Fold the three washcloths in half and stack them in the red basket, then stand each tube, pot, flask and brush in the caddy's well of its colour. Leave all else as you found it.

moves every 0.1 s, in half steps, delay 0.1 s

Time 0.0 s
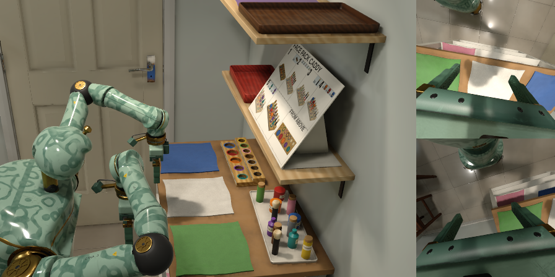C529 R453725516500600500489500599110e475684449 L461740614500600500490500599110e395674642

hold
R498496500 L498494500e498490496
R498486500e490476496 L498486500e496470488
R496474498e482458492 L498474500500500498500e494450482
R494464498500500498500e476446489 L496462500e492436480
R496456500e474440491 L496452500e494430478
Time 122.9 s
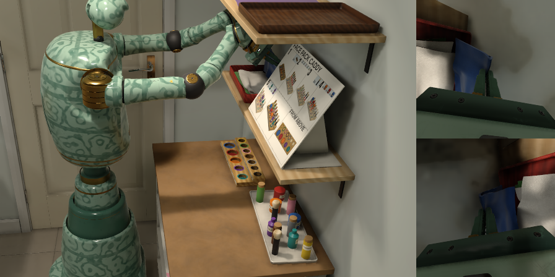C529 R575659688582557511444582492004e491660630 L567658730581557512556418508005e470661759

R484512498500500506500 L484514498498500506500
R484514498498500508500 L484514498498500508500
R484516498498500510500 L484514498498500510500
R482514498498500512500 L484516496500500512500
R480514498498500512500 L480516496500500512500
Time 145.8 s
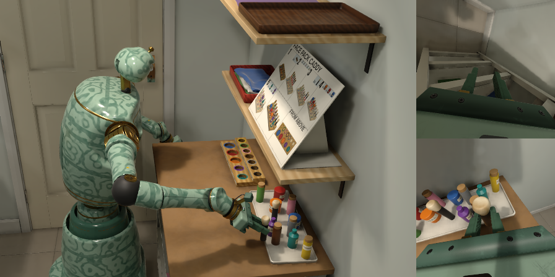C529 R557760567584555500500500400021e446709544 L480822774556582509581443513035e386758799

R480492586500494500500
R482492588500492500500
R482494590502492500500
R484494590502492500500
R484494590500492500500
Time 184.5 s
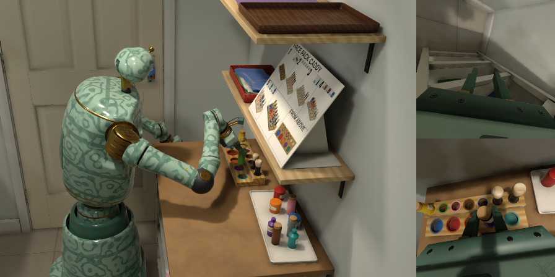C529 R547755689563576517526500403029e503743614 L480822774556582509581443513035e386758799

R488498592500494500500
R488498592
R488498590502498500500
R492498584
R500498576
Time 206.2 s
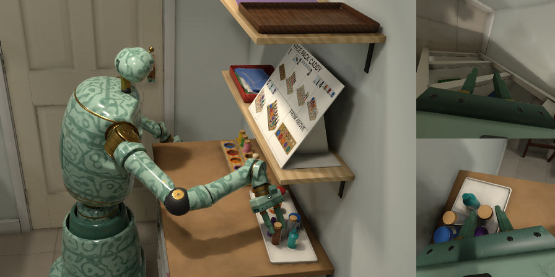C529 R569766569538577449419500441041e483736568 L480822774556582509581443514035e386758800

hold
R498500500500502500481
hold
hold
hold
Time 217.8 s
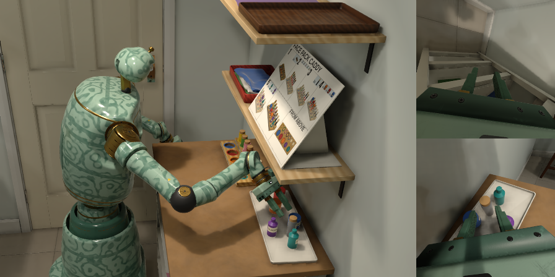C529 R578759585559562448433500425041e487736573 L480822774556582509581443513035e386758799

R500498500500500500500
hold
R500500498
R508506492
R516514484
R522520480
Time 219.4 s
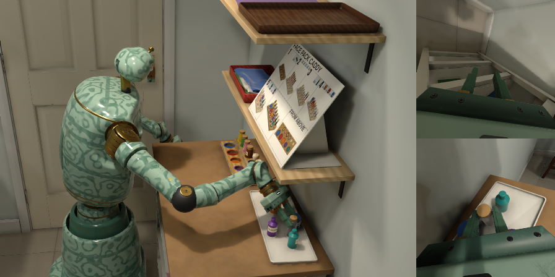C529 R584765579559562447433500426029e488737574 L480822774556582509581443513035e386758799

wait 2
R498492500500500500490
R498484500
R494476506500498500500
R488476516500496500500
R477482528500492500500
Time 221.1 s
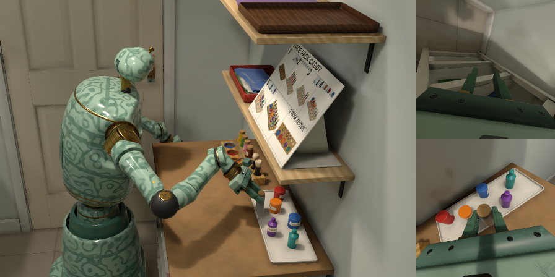C529 R556755605576562480474500403029e473731558 L480822774556582509581443513035e386758799

R470494591500474500500
R478496592500476500500e531512527
R484496592502476500500
R488496594502474500500
R490500596500472500500
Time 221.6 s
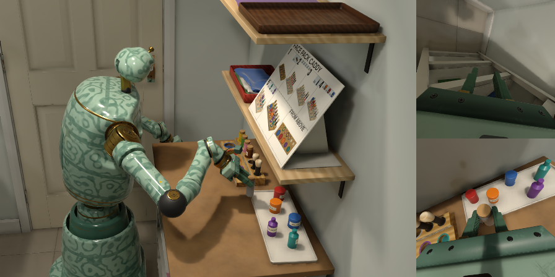C529 R550754629579562498497500400029e481735565 L480822774556582509581443514035e386758799

R492500594500474500500
R492500594500478500500
R492498594502484500500
R494498594502488500500
R494498594
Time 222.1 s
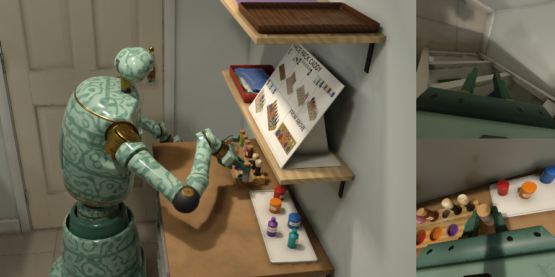C529 R549754655577562512515500401029e491740580 L480822774556582509581443513035e386758799

R492498592
R492498592500502498500
R494498590
R500498584500502500500
R508498574
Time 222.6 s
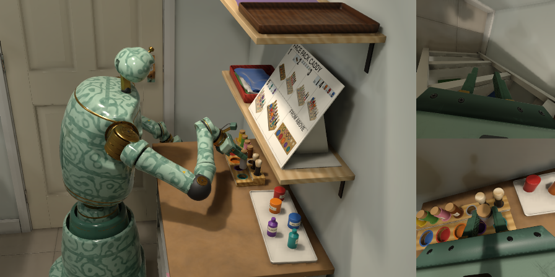C529 R548754678578562511514500401029e501743604 L480822774556582509581443514035e386758799

R523500559
R533500543
R537502527
R536502517
R530502509
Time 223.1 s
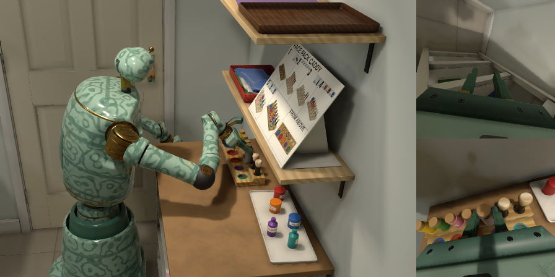C529 R557755689578562511514500401029e503741615 L480822774556582509581443514035e386758799

R522500504
R512500500
R504498498
hold
hold
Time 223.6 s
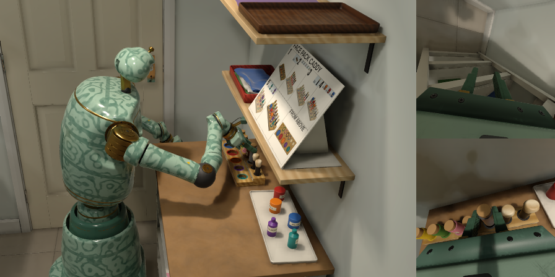C529 R560755690578562511514500401029e504740615 L480822774556582509581443514035e386758799

R498500498
R496502500
R496506500
R498508500
R500508498
R500508500
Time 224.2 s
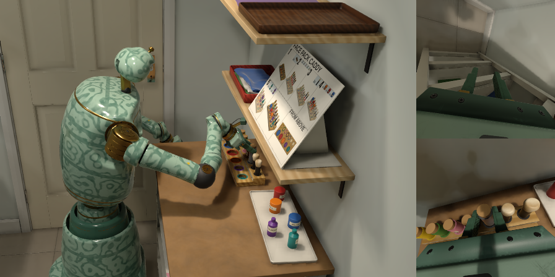C529 R559756690578562511514500401029e503741615 L480822774556582509581443514035e386758799

R498508500
R498508500
hold
hold
hold
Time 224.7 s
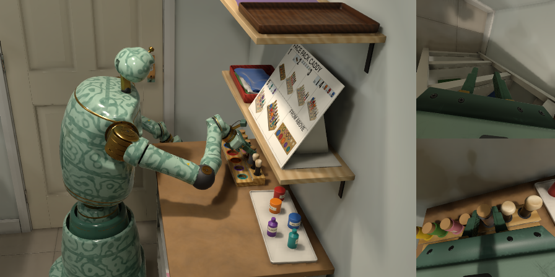C529 R559758690578562511514500401029e503742615 L480822774556582509581443514035e386758799

R498504500
R500510500
R500516500
R498516500
R498516498
R498514498
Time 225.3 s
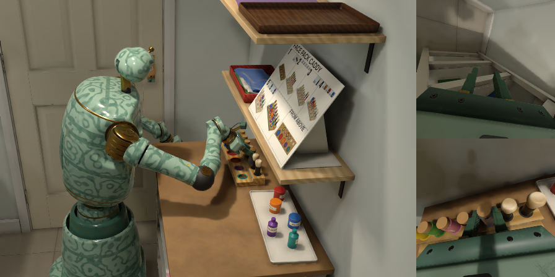C529 R559762690578562511514500401029e502744615 L480822774556582509581443514035e386758799

R500510500
R500506500
hold
R498500500
hold
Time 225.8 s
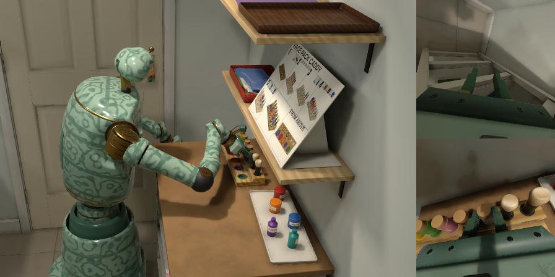C529 R559764690578562511514500401029e502744614 L480822774556582509581443514035e386758799

hold
R498498500500500500510
R498498500500500500506
hold
R500500500
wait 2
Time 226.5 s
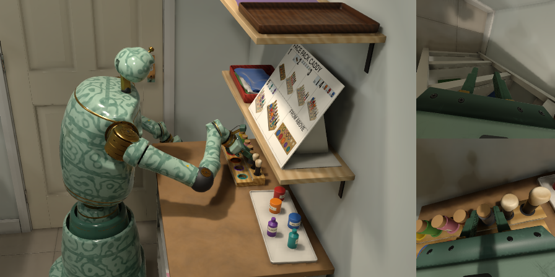C529 R559764690578562511514500401035e502744614 L480822774556582509581443514035e386758799

hold
R490490498
R478482496
R468474491
R464472485
R465478465500502500500
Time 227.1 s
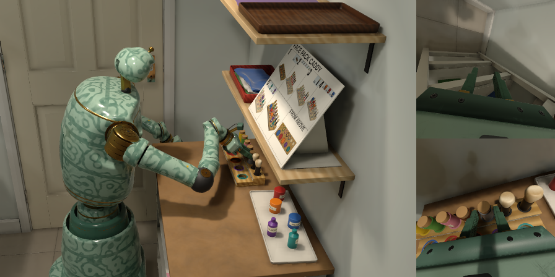C529 R554760689578562511514500401035e502745613 L480822774556582509581443514035e386758799

R469490441500506502506
R482498420500510504500
R494504406500516504504
R508508396498520506500
R518508394498524508505
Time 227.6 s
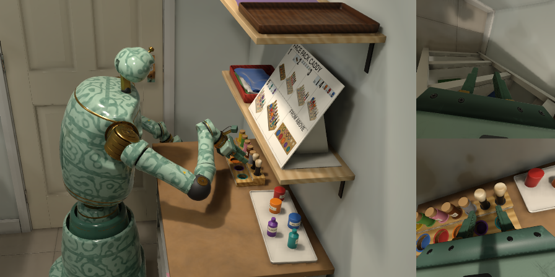C529 R549759670577563505506501400045e498746598 L480822774556582509581443513035e386758800

R528508395500530508500
R534508399500532508500
R536506399500532510500
R536506399502530510505
R534506399502530508500
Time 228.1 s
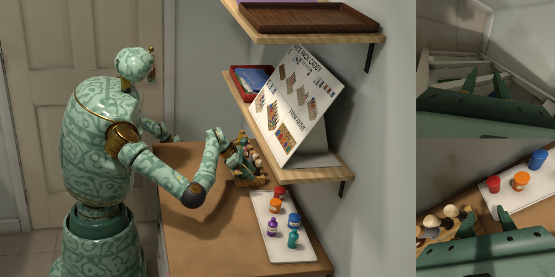C529 R557761643571569486480500402055e493742585 L480822774556582509581443513035e386758800

R532508401502532508500
R534506403502532508500
R536504405502530508500
R540506409502524508500
R544506415502520506503
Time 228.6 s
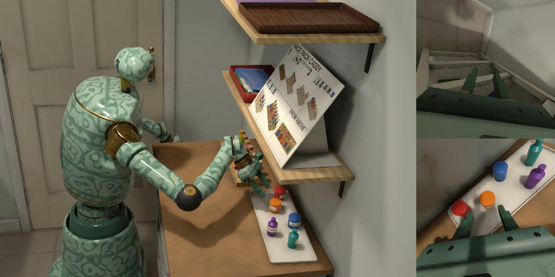C529 R566763617559575469454500411055e491739579 L480822774556582509581443513035e386758799

R548502425502514502500
R549502439502510500500
R547502453500506500500
R541500465
R533498475
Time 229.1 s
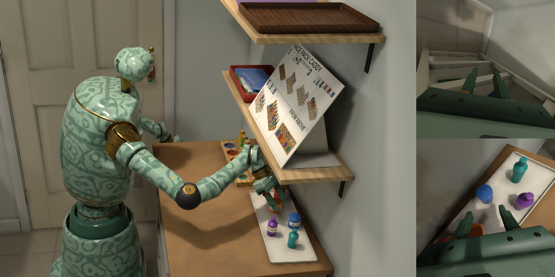C529 R579764600553577464444500417058e492737579 L480822774556582509581443514035e386758799

R526498483500500498500
R514500492
hold
R500498500
hold
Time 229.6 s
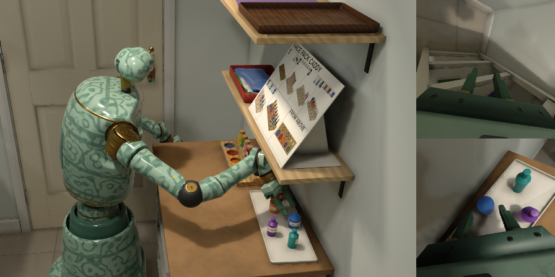C529 R583764597553577464444500417058e493736580 L480822774556582509581443514035e386758799

R500500500
R508508496
R516520488
R520528484
R520528484
R516524488
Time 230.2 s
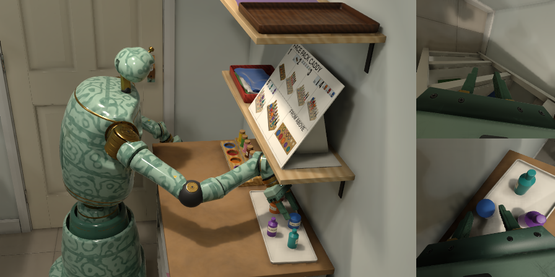C529 R587769594553577464444500417058e494737582 L480822774556582509581443513035e386758799

R512518492
R506510496
hold
hold
R498498500500500500478
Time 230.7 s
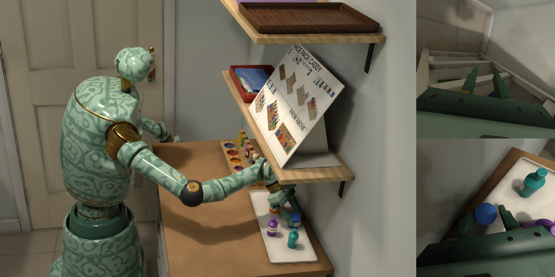C529 R589772593553577464444500417058e494738583 L480822774556582509581443513035e386758799

hold
hold
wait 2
R500498498500500500490
hold
hold
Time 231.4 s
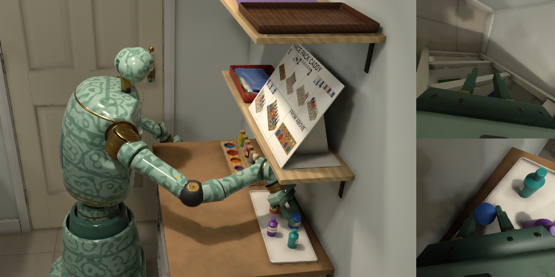C529 R589772593553577464444500417043e494738583 L480822774556582509581443513035e386758799

hold
R498490502
R498484502
R490480500500498500500
R478480502500496500500
R462484503500494500500
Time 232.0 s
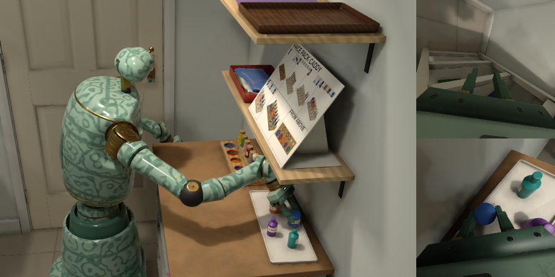C529 R587769593554577465446500416043e493737581 L480822774556582509581443513035e386758799

R448490507500490500500
R438492511500486500500
R430494514500482500500
R429492526500476502500
R433492539500470502500
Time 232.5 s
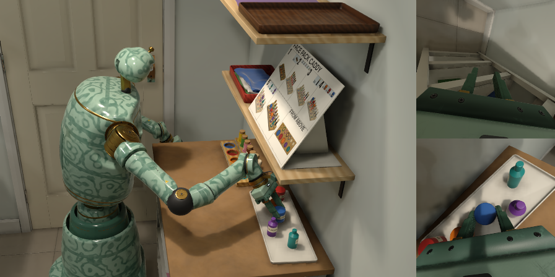C529 R571767597559576473458500409043e483737568 L480822774556582509581443513035e386758800

R441490547500468500500
R445492553500468500500
R451492563502466502500
R454494571502466502500
R460494579500470500500
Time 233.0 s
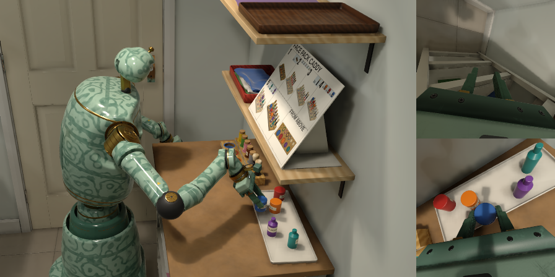C529 R558765612564577492487500401043e477735562 L480822774556582509581443513035e386758799

R464498585500472500500
R468498589500476500500
R468498591502480500500
R470500591502482500500
R474500589500484500500
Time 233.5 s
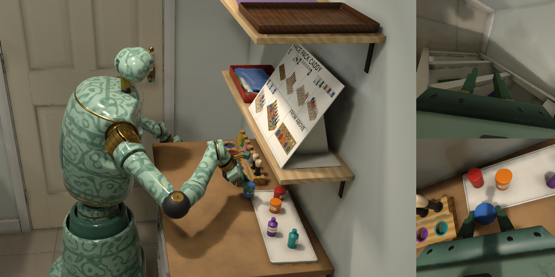C529 R549765636564577505508500400043e483740570 L480822774556582509581443513035e386758799

R476500592500484500500
R476498592500486500500
R478498592500486500500
R480498592502486500500
R482500592502486500500
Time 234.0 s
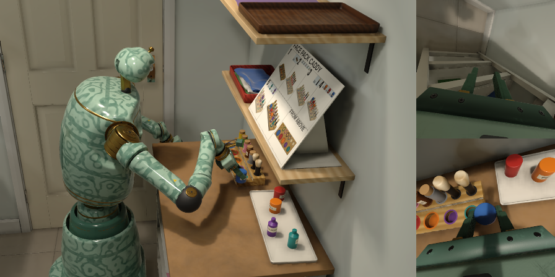C529 R544765660563577513521500402043e493744585 L480822774556582509581443514035e386758799

R482498592502488500500
R484498594500488500500
R486498594500488500500
R488498592500486500500
R490496594502486500500
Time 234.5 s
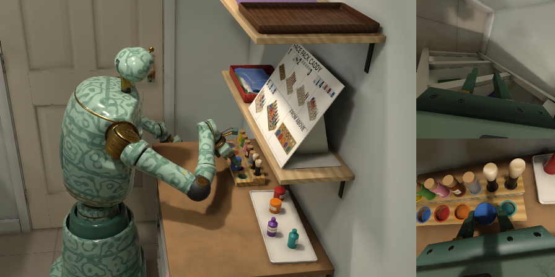C529 R541765685560577520532500405043e500745605 L480822774556582509581443514035e386758799

R490496594502486498500
R490498594502486498500
R490498592502488500500e502502578
R492496590502490500500
R492498586500492500500
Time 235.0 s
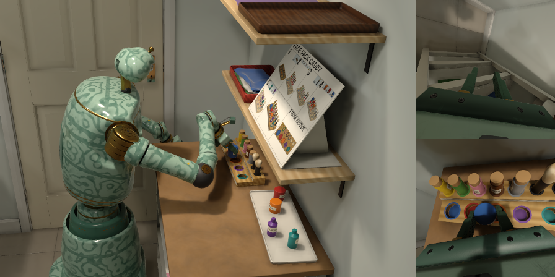C529 R539765709558577527542500409043e502745626 L480822774556582509581443514035e386758799

R492498578500494500500
R495498568
R495500560
R497502550
R497502540
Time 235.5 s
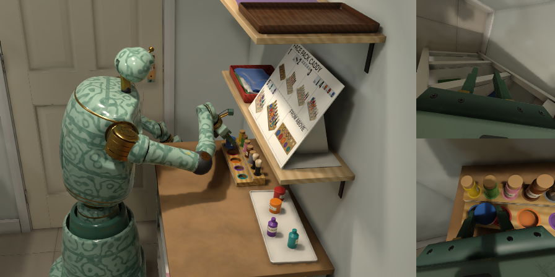C529 R537765727557577528544500410043e500742642 L480822774556582509581443514035e386758799

R499502530
R498502522
R498500512
hold
hold
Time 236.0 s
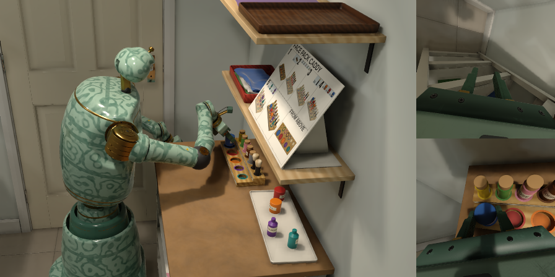C529 R537766732557577528544500410043e499741647 L480822774556582509581443514035e386758799

R500498498
hold
R500500500
R500504502
R500508502
R500510500
R498510500
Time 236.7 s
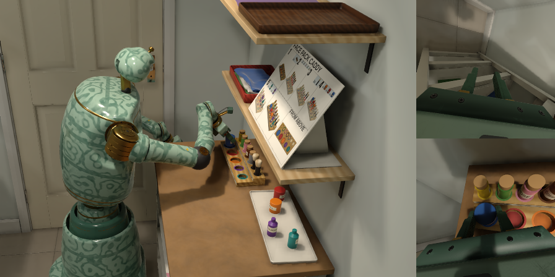C529 R538767732557577528544500410043e499741647 L480822774556582509581443514035e386758799

R498508500
R498506500
R500506500
hold
hold
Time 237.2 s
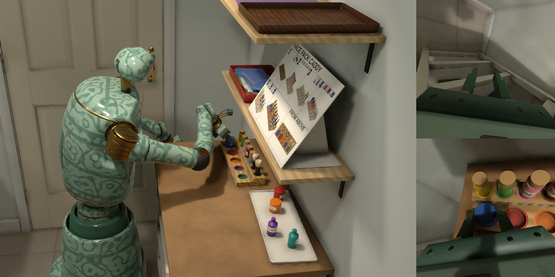C529 R538770732557577528544500410043e499742647 L480822774556582509581443514035e386758799

hold
R498504498
R498508498
R498508500
R498506500
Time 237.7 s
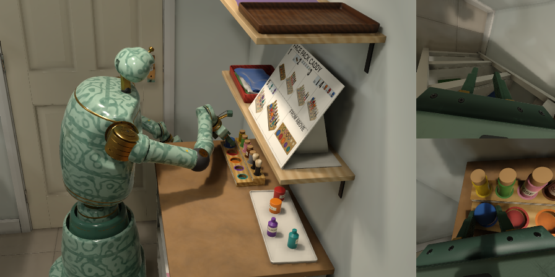C529 R538771732557577528544500410043e498743646 L480822774556582509581443514035e386758799

hold
hold
R500500500500500500510
R500500500500500500507
hold
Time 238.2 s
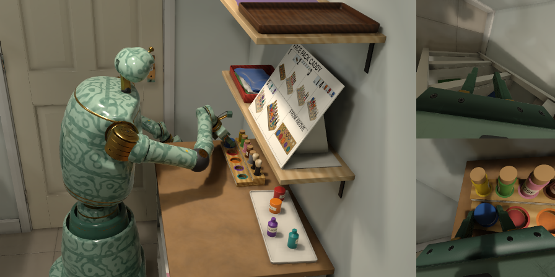C529 R538772732557577528544500410052e498743646 L480822774556582509581443514035e386758799

hold
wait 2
R492488496
R484478492
R476468485
R474462477
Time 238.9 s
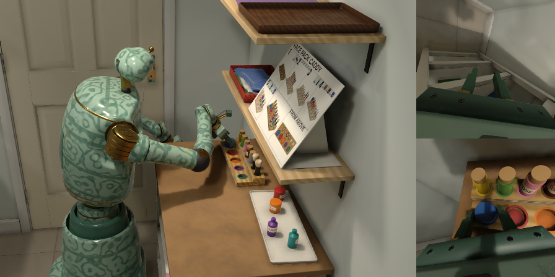C529 R535769731557577528544500410050e499743645 L480822774556582509581443514035e386758799

R477458463500502500500
R481456446500504500503
R488460426498508500500
R496466410498510500500
R510476402498514502500e511500432
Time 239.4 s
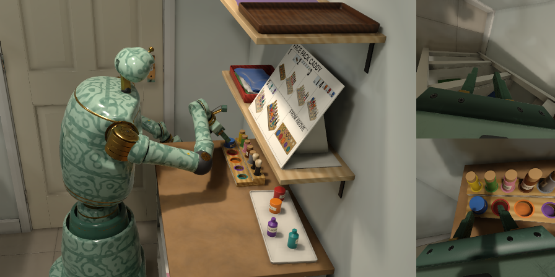C529 R530758718559576527541500409053e502742634 L480822774556582509581443514035e386758800

R522482396498520502500
R532488399498524502500
R540492399498526502503
R546494401498526502500
R546494401498526502500
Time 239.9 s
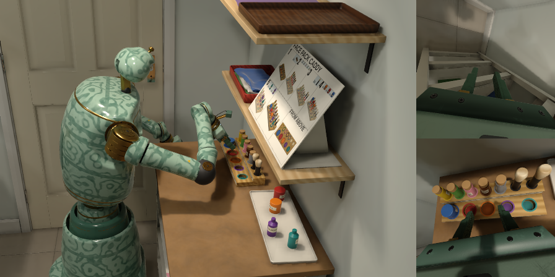C529 R537754692562577515523500403056e504740615 L480822774556582509581443513035e386758800

R544496401500526502500e493496436
R542498401500526502500e489498438
R544500401498526502500e487496440
R544498401498526502500e487492444
R546500403498522502500
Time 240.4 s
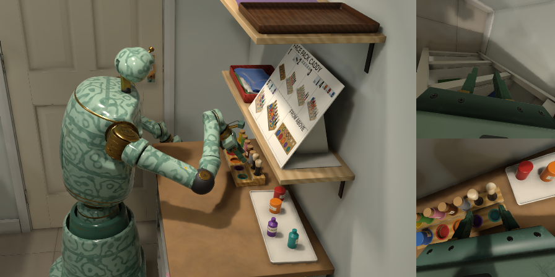C529 R549754666562578500500500400056e501738599 L480822774556582509581443513035e386758800

R552500407500520500500
R558504415500516500500
R560508423500510500500
R559516437498506500500
R555522449
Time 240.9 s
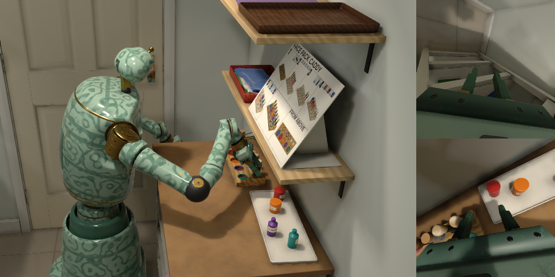C529 R563755643560579492486500401056e497739589 L480822774556582509581443513035e386758800

R549528467500502498500
R540530483
R528530495
R518524500
R510514502
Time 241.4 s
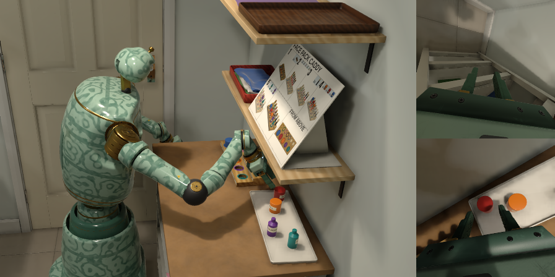C529 R574763636560579491485500401056e496741589 L480822774556582509581443513035e386758800

hold
hold
hold
hold
R506510498
R516524498
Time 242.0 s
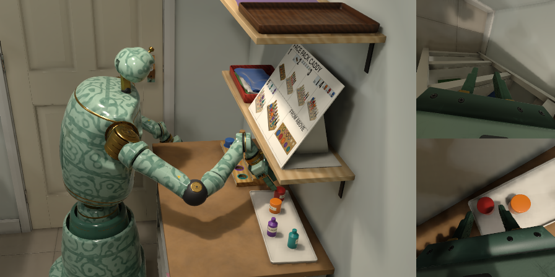C529 R575764637561579491485500401056e496742590 L480822774556582509581443514035e386758800

R522532498
R524532499500500500500
R520526496
R514518498
R508508498
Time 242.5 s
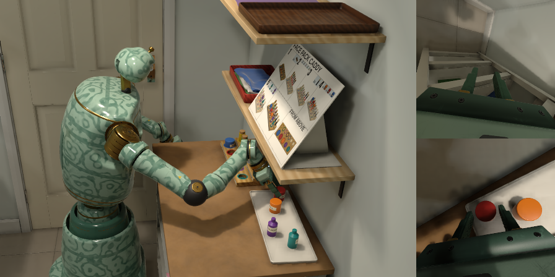C529 R581772636560579490485500401056e497744592 L480822774556582509581443514035e386758800

R502502500
hold
R498498500500500500479
hold
hold
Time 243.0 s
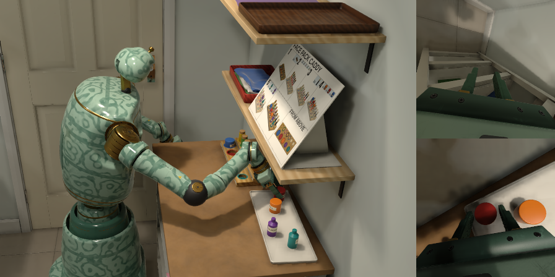C529 R582773636561579490485500401044e497744592 L480822774556582509581443513035e386758800

R500498500
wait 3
R498490500
R498482500
R492476500
R482476502500498500500
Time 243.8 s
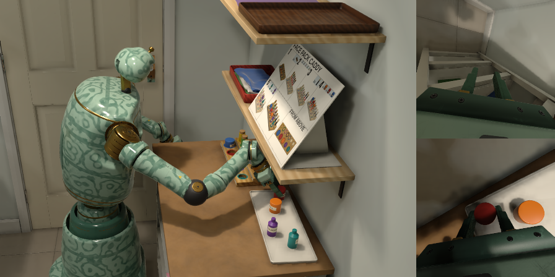C529 R581770636561579491485500401044e497743592 L480822774556582509581443513035e386758800

R466480505500494500500
R452486509500492500500
R440490513500490500500
R432492517500488500500
R423494524500486502500
